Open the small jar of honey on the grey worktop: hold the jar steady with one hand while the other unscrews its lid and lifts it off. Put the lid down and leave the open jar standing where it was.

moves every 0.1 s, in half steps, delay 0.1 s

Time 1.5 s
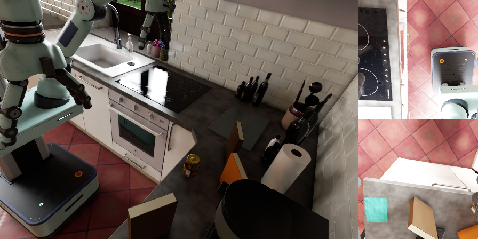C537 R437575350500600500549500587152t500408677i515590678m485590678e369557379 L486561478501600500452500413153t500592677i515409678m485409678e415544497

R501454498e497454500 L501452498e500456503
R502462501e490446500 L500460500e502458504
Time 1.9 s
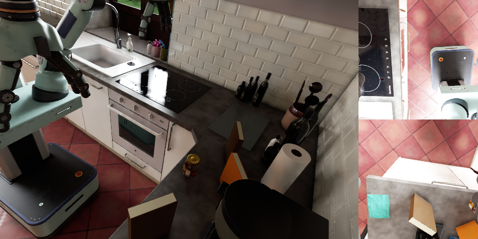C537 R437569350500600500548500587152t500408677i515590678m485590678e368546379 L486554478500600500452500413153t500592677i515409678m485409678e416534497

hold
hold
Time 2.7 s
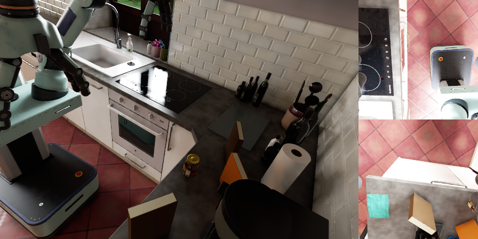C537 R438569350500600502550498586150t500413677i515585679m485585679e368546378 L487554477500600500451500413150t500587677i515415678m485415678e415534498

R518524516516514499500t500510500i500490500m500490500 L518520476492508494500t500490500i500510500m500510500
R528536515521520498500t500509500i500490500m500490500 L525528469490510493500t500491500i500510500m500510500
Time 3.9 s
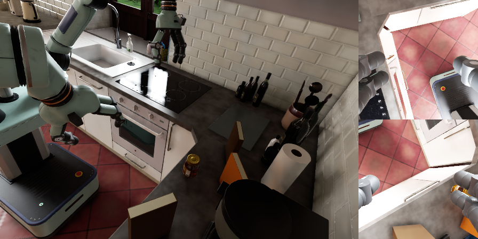C537 R460596360517584551584460537095t500437677i515555678m485555678e371560362 L505577453513596475429491430089t500558677i515447678m485447678e418535503

R541544508528528498500t500503499 L530540462487514491500t500502499i500501500m500501500
R540544509528526495500 L531540463487512491500t500499499
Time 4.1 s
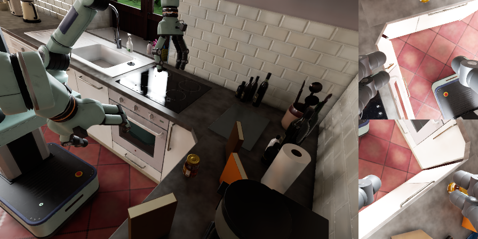C537 R466602361524577559588456521096t500439677i515558678m485558678e370562359 L509582447515594469425490435087t500558677i515449678m485449678e419536503

R540546509528526495500t500502500 L530540462487512491500t500500499i500499500m500499500
R539544508527528497500 L528540461489514492500t500489500i500507500m500507500
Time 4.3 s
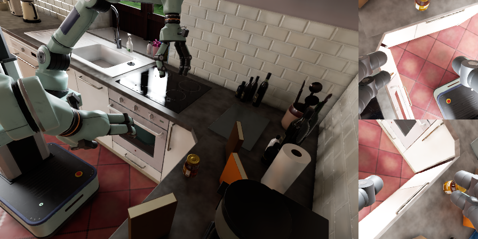C537 R469605362529572563588454511096t500440676i515558678m485558678e369563356 L511585444516593466422490438087t500557676i515448678m485448678e421537504

R539546508527528497500 L528540461489514492500t500499500i500499500m500499500
R539546511527526497500 L530542462487512491500t500498500
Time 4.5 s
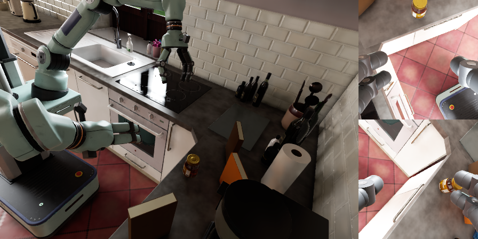C537 R474610363536565567589454497096t500440677i515558678m485558678e368564353 L515590440516591461419490442079t500552676i515451678m485451678e423540503

R539546511527526497500 L528542461487512491500
R539548511527528497500 L530542462487512491500
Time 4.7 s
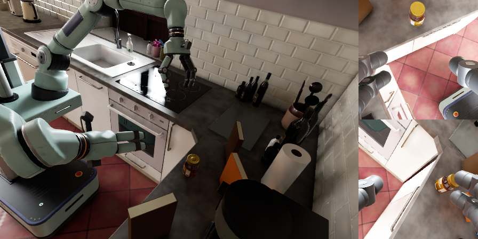C537 R478615365543558569588454484096t500440677i515558678m485558678e367566351 L518594435517588456416490446084t500554676i515448678m485448678e426542503

R538548513527528497500 L528544461489514492500
R538548513527526497500 L527542463489514492500
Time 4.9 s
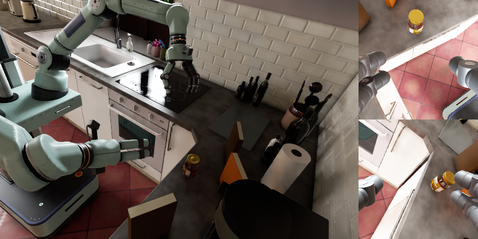C537 R483620366550551570585456470096t500440677i515558678m485558678e366568349 L521599431517586452413490451084t500554676i515448678m485448678e429545502

R539546514527526497500 L527542463487512491500
R539548514527528497500 L527544463487512491500
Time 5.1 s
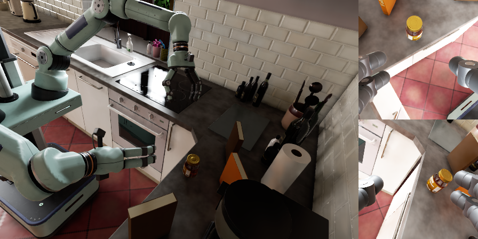C537 R488626368559541569580461455096t500440677i515558678m485558678e366571346 L524605425517582446410491457084t500554676i515448678m485448678e432548502

R538548515527528497500e502528484 L524544463487512491500
R538546515527526497500 L524544460489512492500
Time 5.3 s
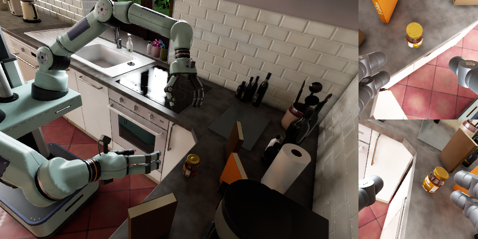C537 R492629369565536568576464446096t500440677i515558678m485558678e367574345 L526608422517580443408492461084t500554676i515448678m485448678e435552501

R540546516527526497500 L524546463489512492500
R540546516527528497500 L524548463487512491500
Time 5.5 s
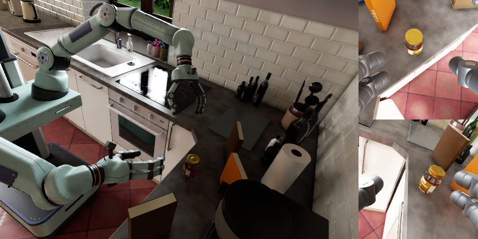C537 R496634370571528565570470436096t500440677i515558678m485558678e367579343 L529613418517578439406493465084t500554676i515448678m485448678e438557500

R539548518527528497500 L524546463487512491500
R538546520527526497500 L521546464489512492500
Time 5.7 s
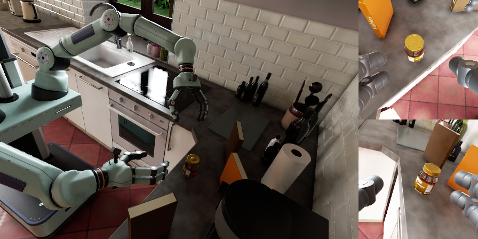C537 R501639372578521559563476426096t500440677i515558678m485558678e368585341 L531618414516574435405494470084t500554676i515448678m485448678e441562500

R539546518527526497500 L519548464489512492500
R537542517524526498500 L516548467489512492500
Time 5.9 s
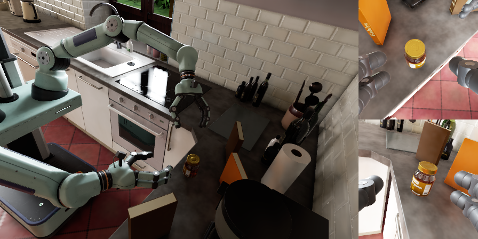C537 R506645374584514552554486417096t500440677i515558678m485558678e369592339 L534625409515570430403496476084t500554676i515448678m485448678e444567499

R533536519523524499500 L514544471489510492500
R528532515518520498500 L510538475490508493500
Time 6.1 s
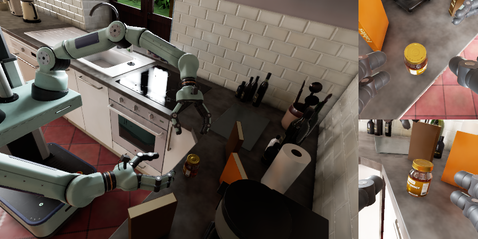C537 R510648376588510546547493412096t500440677i515558678m485558678e369600337 L535629406514567427402498480084t500554676i515448678m485448678e447572498

R525528513516516499500 L507532480492508494500
R517520510511512498500 L505524486495506496500
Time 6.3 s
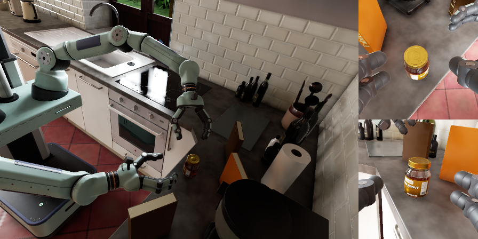C537 R512651376590508543543497410096t500440677i515558678m485558678e370606337 L536632404513566426402499482084t500554676i515448678m485448678e449576497

R510512507508508499500 L503516492497504498500
R503504502 L501506496
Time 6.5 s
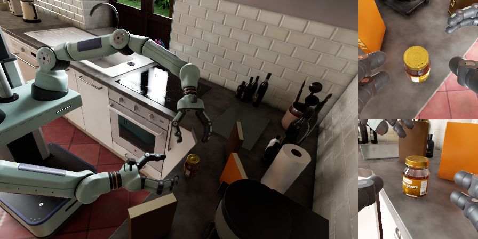C537 R513652377592506540540500408096t500440677i515558678m485558678e370610336 L536634403512565425401500484084t500554676i515448678m485448678e450579497

R502500501
hold
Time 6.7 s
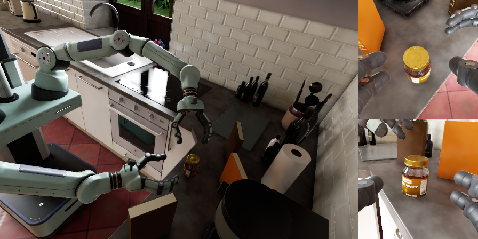C537 R513652377592506540540500408096t500440677i515558678m485558678e370611337 L536634403513564425401500484084t500554676i515448678m485448678e450579497

hold
R513510509i500499500m500499500 L500510493t500499500i500501500m500501500
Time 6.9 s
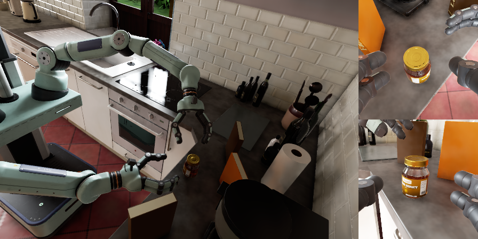C537 R513652377592506540540500408096t500440677i515558678m485558678e370611337 L536634403513564425401500484084t500554676i515448678m485448678e450579497

R529520518t500504500i500495500m500495500 L505520486502500501500t500495500i500505500m500505500
R546528526 L507532480504498501500
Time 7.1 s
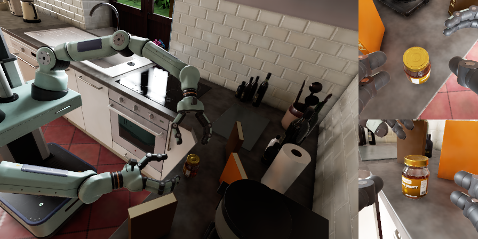C537 R516654379592505540540500408094t500441677i515557678m485557678e373613339 L537636401512565425401500484082t500553676i515449678m485449678e450581495

R554530527500502500500t500504500i500495500m500495500 L508536476504498501500t500495500i500505500m500505500
R557528531t500503500i500495500m500495500 L507534473504498501500t500495500i500505500m500505500
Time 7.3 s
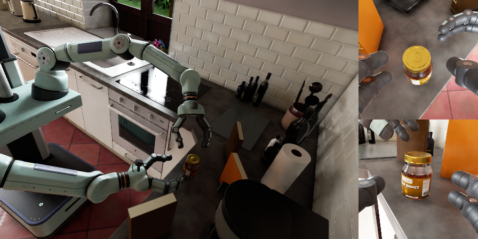C537 R522658382592505540540500408088t500444677i515554678m485554678e378616345 L537639399513566426401500483075t500549676i515452678m485452678e451584492

R559524531i500495500m500495500 L509534474504498501500t500497500i500502500m500502500
R557518527t500504500 L507532473504498501500t500489499i500509499m500509499
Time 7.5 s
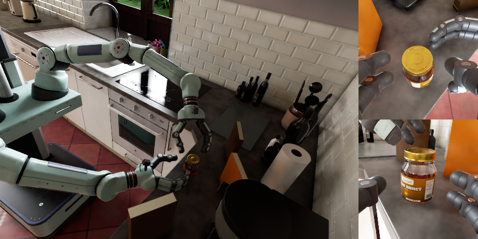C537 R528660385592505540540500408083t500445677i515551678m485551678e384619352 L538643396513567427402500482070t500547676i515454678m485454678e451588488

R554512524t500502500 L506528475504498501500t500498500i500502500m500502500
R542508518t500509500i500494500m500494500 L502520480t500493499i500506499m500506499
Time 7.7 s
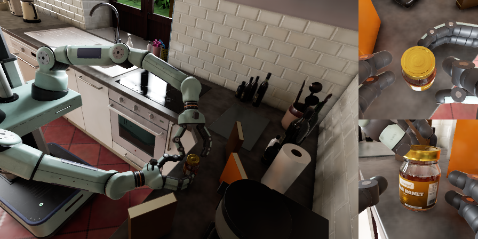C537 R534662388592505540540500408080t500447677i515550678m485550678e389622361 L539647393513569428402499482061t500541676i515458678m485458678e451592483

R527504510t500502500i500499500m500499500 L504512488503500500500t500504500i500498500m500498500
R514500505t500505500i500497500m500497500 L502504494
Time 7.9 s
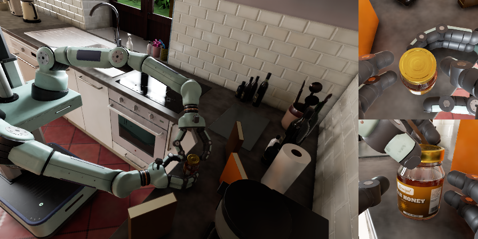C537 R537662389592505540540500408073t500451677i515547678m485547678e392624366 L539648392513569429402500482059t500541676i515459677m485459677e451594481

Rt500498500i500502500m500502500 Lt500504501
hold
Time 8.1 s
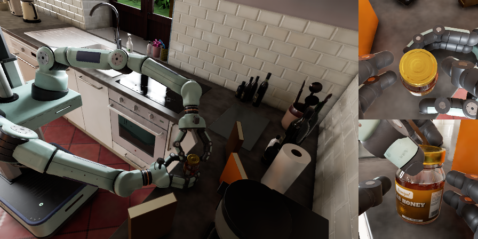C537 R538662390592505539539500408074t500451677i515547678m485547678e392625367 L539648391513569429402500482065t500545676i515457678m485457678e451595480

hold
R501500498t500502500i500498500m500498500 L500500500t500498500i500501500m500501500
R504500498t500506500i500494500m500494500 L500502497t500495500i500505500m500505500
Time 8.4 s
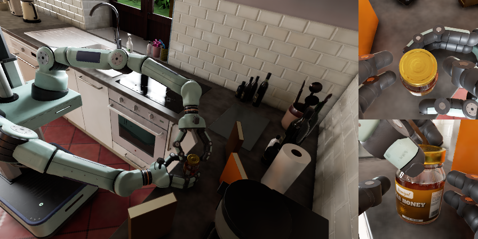C537 R538662389592505539539500408075t500450677i515548678m485548678e392625367 L539648392513569429402500482065t500544677i515457678m485457678e451595480

Rt500510500i500491500m500491500 Lt500492500i500508500m500508500
Rt500511500i500489500m500489500 L500500500t500490500i500511500m500511500
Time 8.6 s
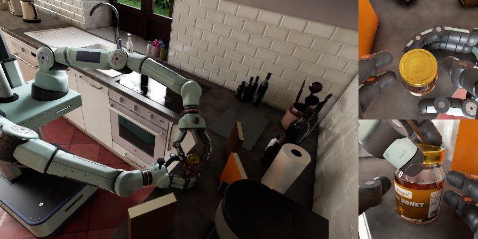C537 R539662389592505539539500408069t500454677i515545678m485545678e392625368 L539649391513569429402500482060t500542677i515459678m485459678e451595480

Rt500507500i500494500m500494500 Lt500499500i500500501m500500501
Rt500507498i500495499m500495499 L500498500500498500500t500492498i500505499m500505499
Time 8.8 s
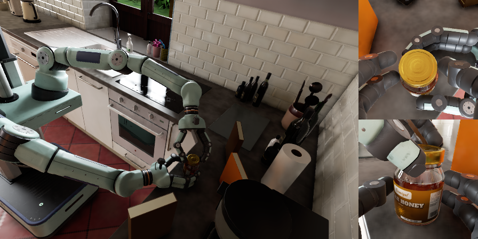C537 R539662389592505539539500408058t500459677i515540678m485540678e392625368 L539648391513569429402500482050t500537677i515465678m485465678e451595480

Rt500519495i500487497m500487497 L500500500500494500500t500482495i500512497m500512497
Rt500529490i500478494m500478494 L498498499500488500500t500472490i500521494m500521494
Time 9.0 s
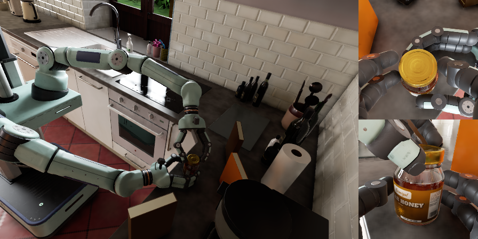C537 R539662389592505539539500408058t500459677i515540678m485540678e392625368 L539649391514569429402500481048t500536676i515466678m485465678e451593481

L499498502500478500500t500473490m500521494
Rt500530491i500476494m500476494 L497498500500470500500t500472490i500520494m500523493
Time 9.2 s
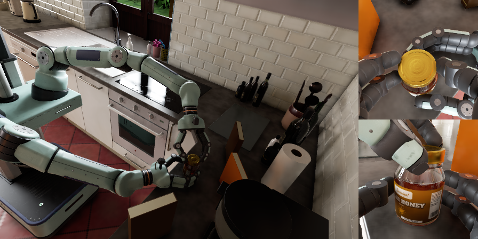C537 R539662389592505539539500408055t500461676i515539678m485539678e393625368 L539649391517569430403500476044t500533675i515468677m485466678e450587484

Ri500475494 L496498502501464498500
Rt500528492m500475494 L497498500501462498500t500473491m500524493
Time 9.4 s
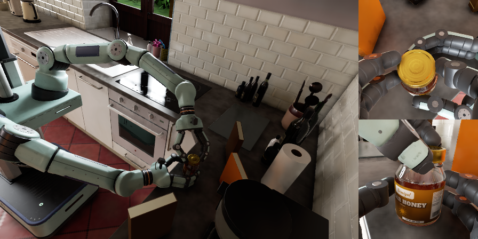C537 R539662390592506540540500408055t500462676i515539678m485539678e393625368 L539649391528569433408500462043t500533675i515468677m485466678e448580486

R500500497 L497498500502460501500
L497500500502460501500
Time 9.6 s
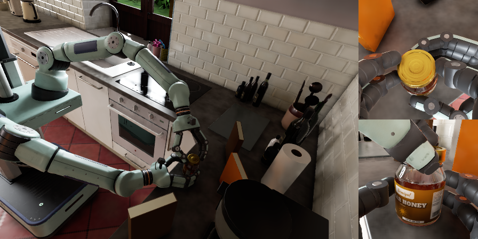C537 R538662390591506540540500408055t500462676i515539678m485539678e393625368 L539648391537569438414500449043t500533675i515468677m485466678e445574484

L496500499500460500500
L496500499500460500500
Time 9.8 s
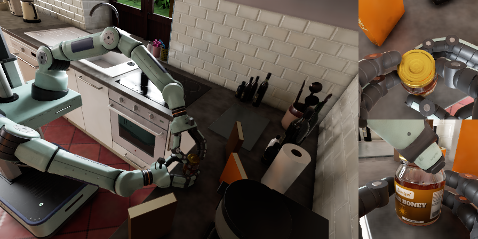C537 R538662390592506540540500408055t500462676i515539678m485539678e393625368 L538648391543569442420500440043t500533675i515468677m485466678e441568480

L497500498502460501500
L497500498502462501500
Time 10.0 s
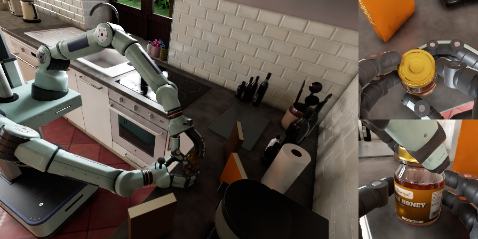C537 R539662390592506540540500408055t500461676i515539678m485539678e393625368 L538648391552569450432500427043t500533675i515468677m485466678e435565472

L497500498502462501500
L497500498502460501500
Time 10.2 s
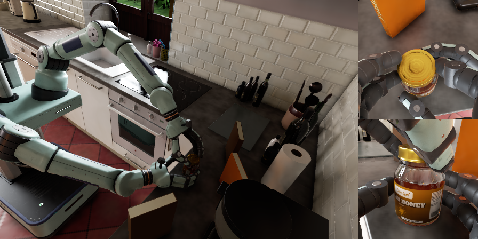C537 R538662390592506539539500408055t500461676i515538678m485539678e392625368 L538648391557569456439500421043t500533675i515468677m485466678e429563463

L497500498502460501500
L497500498501462498500
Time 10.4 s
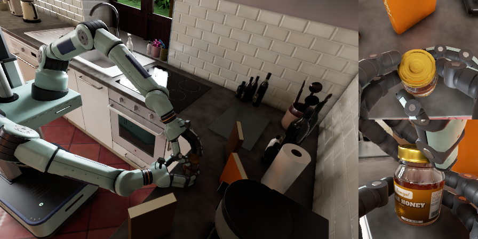C537 R538662390592505539539500408055t500461676i515538678m485539678e392625368 L538648390562570465451500413043t500533675i515469677m485466678e423564453

L498500499501462498500
L498500499502460501500e451548420
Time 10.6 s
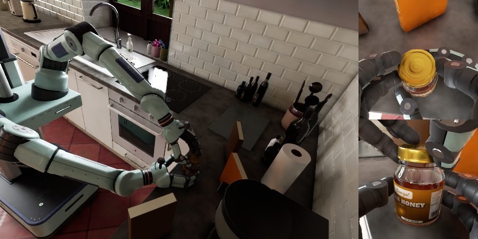C537 R538662390592505539539500408055t500461676i515538678m485538678e392625368 L538648390568569476466500406043t500533675i515469677m485466678e416568443

L500498497502460501500
L500498497500462500500
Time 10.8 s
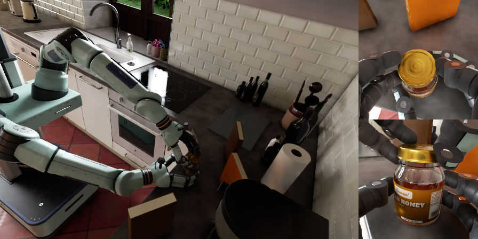C537 R539662390592505539539500408055t500461676i515538678m485538678e392625368 L538648390570570486480500402043t500533676i515469677m485466678e412573436

L498498496501462498500
L498498496501462498500
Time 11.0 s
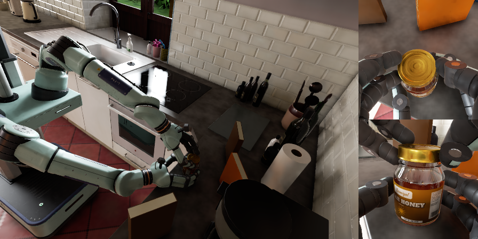C537 R539662390592505539539500408055t500461676i515538678m485538678e392625368 L538648390571570493491500400043t500533676i515469677m485466678e410581431

L498498496500464500500
R501500498 L500498497500466500500
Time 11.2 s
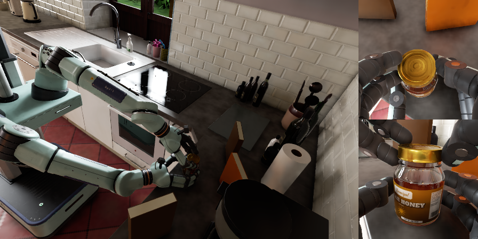C537 R538662390592505539539499408055t500461676i515538678m485538678e392625367 L538648390572570503504500400043t500533676i515470677m485466678e411589428

L500498500500472500500
L498498499500480500500i500517495
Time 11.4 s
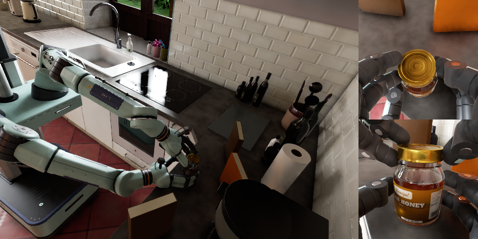C537 R539662390592505539539499408055t500461676i515538678m485538678e392625368 L538648389571570514518500402043t500533676i515470677m485466678e415596429

L497498500498488499500
hold
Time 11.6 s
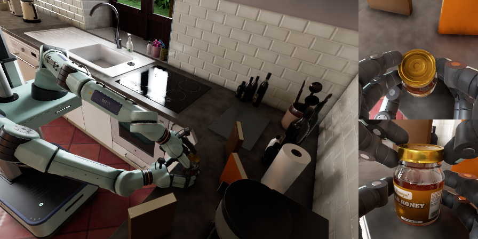C537 R539662390592505539539499408055t500461676i515538678m485538678e392625368 L538648389570569517523500403043t500533676i515470677m485467678e417599430

hold
hold
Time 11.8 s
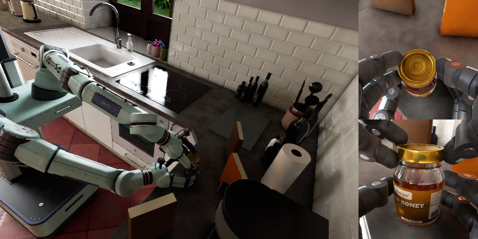C537 R538662390592505539539499408055t500461676i515538678m485538678e392625368 L538648389570569517524500403043t500533676i515470677m485467678e417599430

L499498502499498502500t500476493i500514497m500519495
Lt500490498i500506499m500508498
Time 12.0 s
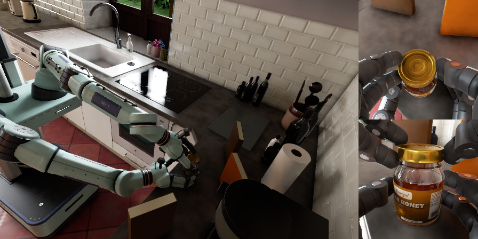C537 R539662390592505539539499408055t500461676i515538678m485538678e392625368 L538648389570569517524500403043t500533676i515470677m485467678e418600431

Lt500500499i500499500m500499500
Lt500500499
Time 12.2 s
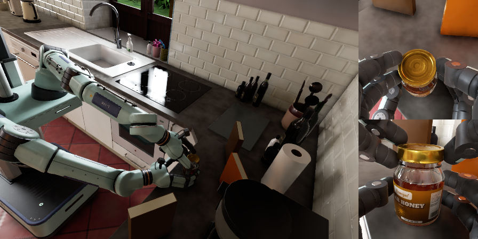C537 R539662390592505539539499408055t500461676i515538678m485538678e392625368 L538648389570569518525500403044t500535676i515470677m485466678e418600431

Lt500500499m500499500
L500500500500504500500i500498500m500499500
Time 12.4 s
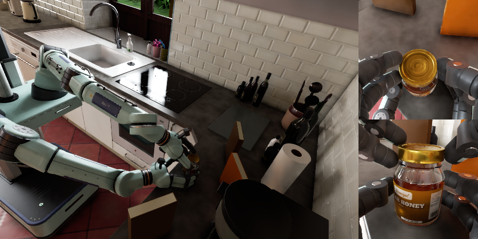C537 R539662389592505539539500408055t500461676i515538678m485538678e392625368 L538648389570569518525500403048t500537676i515469677m485465678e418600431

L502498501500510500500t500500499i500497500m500497500
L500498503500514500500t500504500i500491500m500494500
